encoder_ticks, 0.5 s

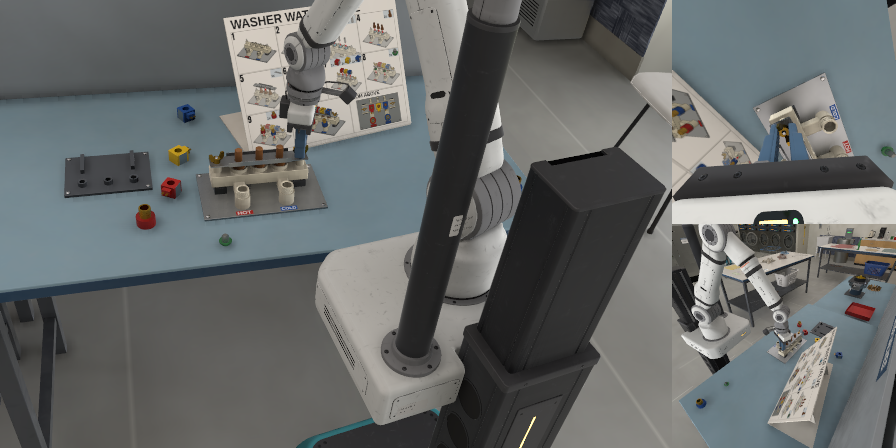R joints -16 26 122 0 32 134, 479 119 82, 0 0 -100, -88 47 0, 13. Torso joints 526. Base. Camera -607 564 893, 68 -34 -65, -38 -92 9
1867,2340,3442,2047,2409,3575,13,526,0,0,2048

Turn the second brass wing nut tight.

1867,2340,3441,2047,2409,3609,24,526,0,0,2048
